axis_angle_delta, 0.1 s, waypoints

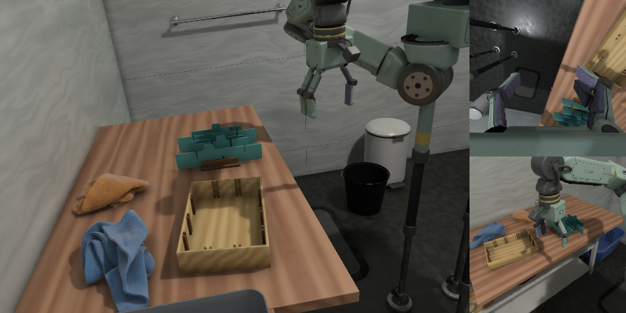R 528 92 212, -1 0 -100, 98 20 -1, 96. Camera 872 850 517, -14 -88 -45, -97 20 -10

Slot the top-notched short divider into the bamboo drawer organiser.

position: 8.5 -8.5 -1.5; rotation: -0.01 -0.01 -1.00 33.2
